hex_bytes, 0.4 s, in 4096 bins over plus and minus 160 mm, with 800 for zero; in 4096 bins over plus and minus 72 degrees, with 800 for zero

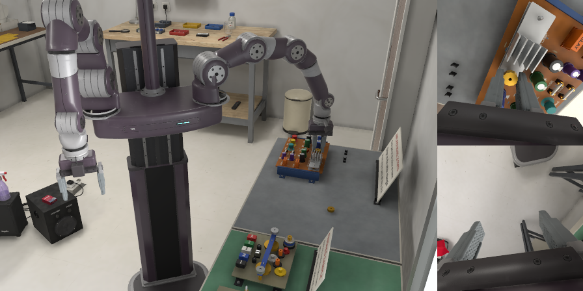R -401 692 1013, 0 100 0, 97 0 26, 94. L 406 857 1554, 0 100 0, -100 0 8, 23. Base. Camera 938, -1 47 88, 100 1 0

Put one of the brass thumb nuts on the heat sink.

8008008008008008000008027FA859800800800FC6800800800
